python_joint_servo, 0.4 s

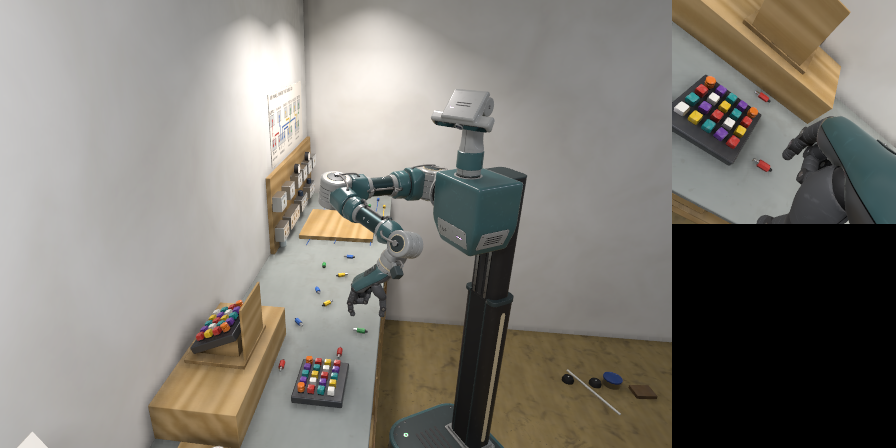R joints 94 5 -100 110 67 -104 136, 430 95 174, -5 3 -100, 84 -54 -6, 42, tips 15 8 125, 15 86 126, 6 43 74, -10 40 66, -21 39 60. Torso joints 776. Base. Camera 922 1011 866, -37 -84 -39, -91 40 0
arm.servo_j([1.637, 0.092, -1.750, 1.920, 1.174, -1.816, 2.377])
arm.gripper.move(0.042)
arm.move_thumb(0.015, 0.008, 0.125)
arm.move_index(0.015, 0.086, 0.126)
arm.move_middle(0.006, 0.043, 0.074)
arm.move_ring(-0.010, 0.040, 0.066)
arm.move_little(-0.021, 0.039, 0.060)
torso.move(0.776)
base.move(0.000, 0.000, 0.000)

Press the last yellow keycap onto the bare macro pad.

finish()
